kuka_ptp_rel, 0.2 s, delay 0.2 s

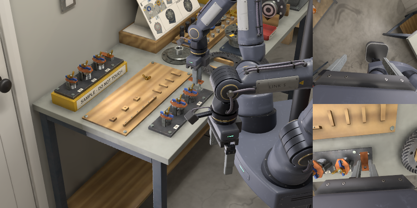R joints 36 1 -23 128 -17 35 -1, 188 -448 68, 0 0 -100, -71 -71 0, 21. L joints 1 -5 5 99 -20 87 6, 342 285 309, 0 0 -100, 0 -100 0, 110. Torso joints 520. Base. Camera 718 1267 1210, -17 -80 -58, -98 21 -1

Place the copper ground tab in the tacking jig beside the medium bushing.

R: PTP_REL {A1 0.04, A2 0.06, A3 -0.04, A4 0.02, A5 0.05, A6 -0.09, A7 -0.10}
R: GRIP(0.0)
